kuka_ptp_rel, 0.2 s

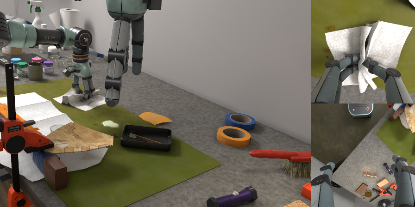R joints 104 -23 8 6 -110 -65, 632 16 359, 0 0 -100, 0 100 0, 126, tips 0 -75 146, 12 74 147, -12 74 147. L joints 23 65 37 -123 81 99, 364 786 19, 6 5 -100, -82 57 -2, 0, tips 0 6 141, 12 -10 143, -12 -9 144. Torso joints 762. Camera 706 -471 512, -4 93 -36, 99 8 9

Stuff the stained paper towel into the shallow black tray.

R: PTP_REL {A1 0.13, A2 0.01, A3 -0.23, A4 0.05, A5 0.12, A6 -0.02}
L: PTP_REL {A1 -0.65, A2 0.26, A3 0.72, A4 0.55, A5 0.12, A6 0.45}
L: SET_thumb({thumb_x 0.0, thumb_y -1.2, thumb_z -1.5})
L: SET_index({index_x 0.0, index_y 2.6, index_z -0.5})
L: SET_middle({middle_x 0.0, middle_y 1.5, middle_z -1.4})
